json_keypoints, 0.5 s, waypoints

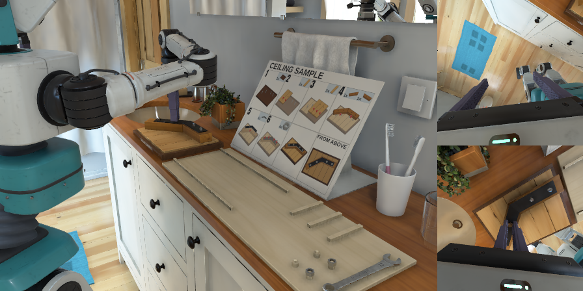R 546 -126 73, 0 0 -100, -95 -30 1, 13. L 290 300 223, 0 -1 -100, 0 -100 1, 128. Base. Camera -497 -796 439, 84 41 -36, 43 -90 -1
{"right": {"points": [546.6, -125.0, 193.2, 561.7, -120.7, 73.1, 530.5, -130.5, 73.3]}, "left": {"points": [290.1, 300.7, 342.6, 290.6, 226.1, 223.0, 289.9, 374.1, 222.2]}, "base": [0.0, 0.0, 0.000]}

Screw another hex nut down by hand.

{"right": {"points": [546.2, -125.5, 193.2, 564.7, -130.7, 73.1, 527.5, -120.5, 73.2]}, "left": {"points": [290.0, 300.4, 342.8, 290.5, 225.8, 223.1, 289.9, 373.8, 222.4]}}
